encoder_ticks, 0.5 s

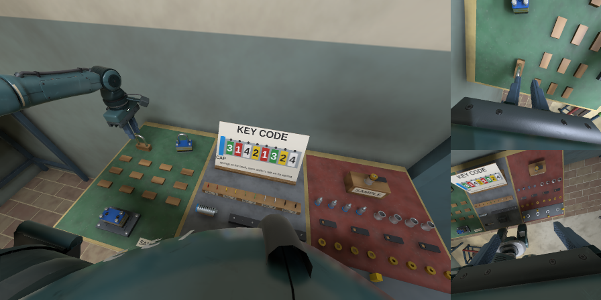R joints 161 46 -122 98 -42 108 -133, 337 -245 1371, 0 0 -100, 0 -100 0, 110. L joints 91 63 -108 73 96 -73 -78, 498 466 962, 0 0 -100, -100 -5 0, 21. Torso joints 484. Base. Head 14 48. Camera 106 19 1410, 65 16 -74, 24 -97 0
3882,2570,665,3165,1574,3278,530,110,3081,2760,814,2879,3139,1219,1163,21,484,0,0,2048,2208,2594

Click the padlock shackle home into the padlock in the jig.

3881,2569,665,3164,1575,3278,530,110,3071,2731,825,2827,3149,1216,1102,21,484,0,0,2048,2208,2593
